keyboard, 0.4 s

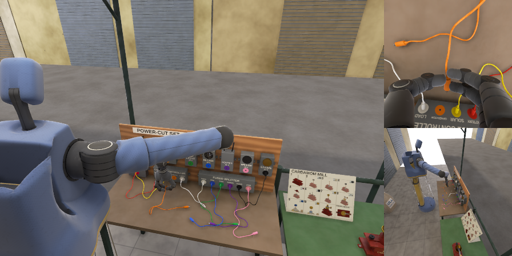R -196 1099 1230, 2 99 13, -99 0 13, 3, tips 0 -15 159, 15 6 161, -15 13 161. Base. Camera 1197, -1 46 89, 100 1 0

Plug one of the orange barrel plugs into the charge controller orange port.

> d18 f27 w59 e5 x3 thumb 0 1 0
